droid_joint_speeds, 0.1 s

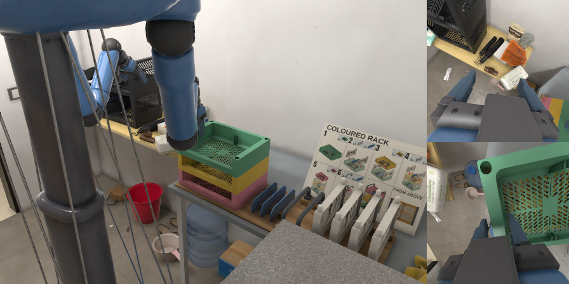R joints -28 17 94 -6 -103 37, 516 -13 1017, 16 -3 -99, -19 -98 0, 46. L joints 19 16 117 7 -93 -8, 592 362 1171, 63 9 -77, 14 -99 0, 94. Torso joints 832. Base. Camera -606 -698 1624, 79 43 -45, 48 -88 0

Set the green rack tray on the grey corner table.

[0.02, -0.02, -0.21, 0.01, 0.22, 0.00, 0.51, 0.00, 0.00, 0.01, 0.00, 0.00, 0.00, 0.00, 0.000, 0.000, 0.000, 0.00]
